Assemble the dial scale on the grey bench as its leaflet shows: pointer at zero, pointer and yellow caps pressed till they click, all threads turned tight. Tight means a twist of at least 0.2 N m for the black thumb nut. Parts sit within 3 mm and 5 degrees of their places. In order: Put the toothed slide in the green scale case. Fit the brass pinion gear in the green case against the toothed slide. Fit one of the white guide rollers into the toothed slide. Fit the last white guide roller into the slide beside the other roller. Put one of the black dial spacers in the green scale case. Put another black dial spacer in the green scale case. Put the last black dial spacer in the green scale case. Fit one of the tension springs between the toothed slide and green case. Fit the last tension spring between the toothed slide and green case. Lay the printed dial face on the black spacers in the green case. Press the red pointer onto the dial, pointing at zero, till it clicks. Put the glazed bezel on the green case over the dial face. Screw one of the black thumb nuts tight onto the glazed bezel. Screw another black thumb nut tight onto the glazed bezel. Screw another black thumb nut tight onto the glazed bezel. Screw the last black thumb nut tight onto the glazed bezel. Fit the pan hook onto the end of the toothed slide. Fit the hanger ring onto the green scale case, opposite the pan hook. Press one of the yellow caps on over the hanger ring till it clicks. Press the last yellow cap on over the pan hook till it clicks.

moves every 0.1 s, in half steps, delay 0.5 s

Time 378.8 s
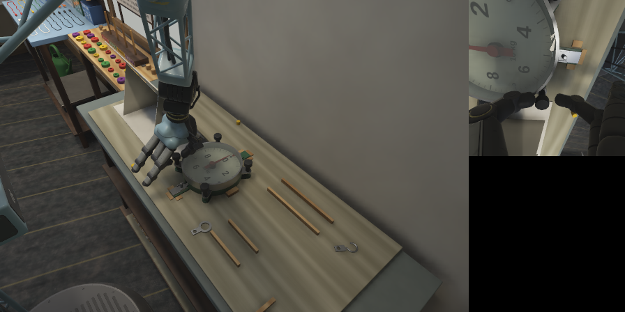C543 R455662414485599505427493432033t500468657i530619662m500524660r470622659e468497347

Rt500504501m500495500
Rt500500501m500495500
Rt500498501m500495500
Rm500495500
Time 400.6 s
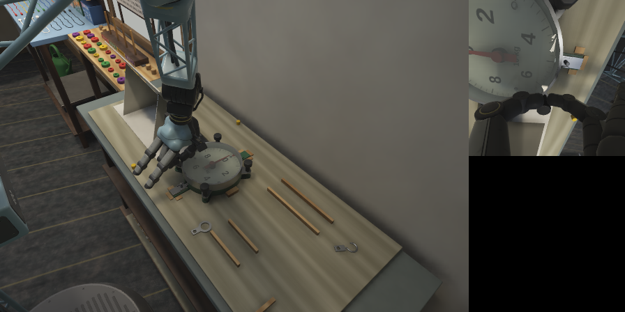C543 R458663413485599505429493430002t500483654i530625657m500509660r470624657e469498346

hold
hold
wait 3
Rt500502501i500498502m500492495r500499501
Rt500507498i500494505m500483489r500495504
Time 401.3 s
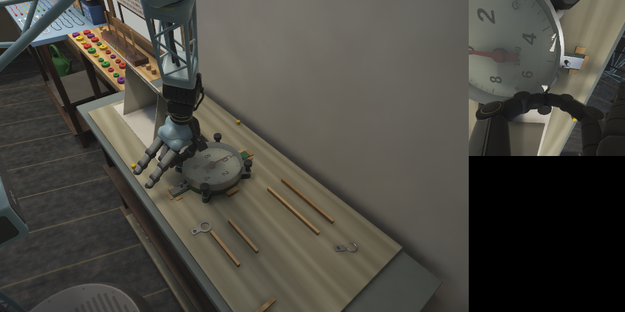C543 R458663413485599505429493430000t500484654i530625657m500507660r470624657e469499346

R481512505t500512495i500493506m500477483r500492507
Ri500492506m500480486r500492506
Ri500492506r500492506
Rt500512496i500492506r500492506
Ri500492505r500492505
Rt500513496i500492505m500480486r500492505
R480512507i500492505r500492505
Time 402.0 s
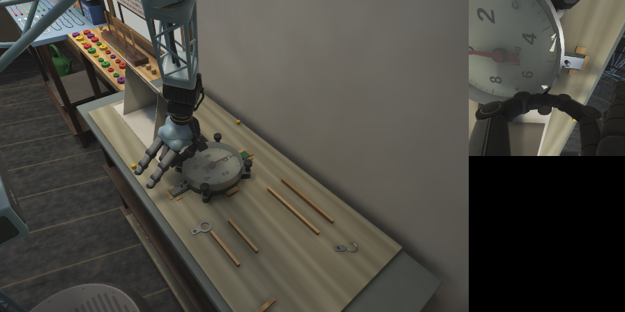C543 R458664413485599505429493430000t500485653i530619662m500502658r470619662e469499346

R480510507t500511497i500497502m500484488r500497502
R480508507t500502501i500507496m500498496r500507495
R480506507t500492504i500516489m500515501r500515490
Rt500489505i500518486m500522502r500519486
